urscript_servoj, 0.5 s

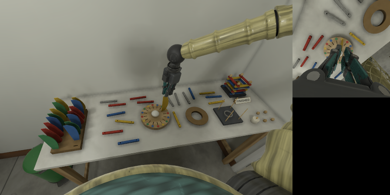R joints 135 49 32 120 -69 -57 -58, 627 -284 192, -2 7 -100, -96 -29 0, 12. Torso joints 660. Base. Camera 127 -22 729, 66 -18 -73, -26 -97 0
servoj([2.3580, 0.8617, 0.5521, 2.0867, -1.2091, -1.0022, -1.0089])
rq_move(228)
set_torso([0.660])
set_base([0.000, 0.000, 0.0000])

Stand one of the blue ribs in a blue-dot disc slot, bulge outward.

servoj([2.3703, 0.7803, 0.6063, 2.1096, -1.1529, -0.9932, -0.8952])
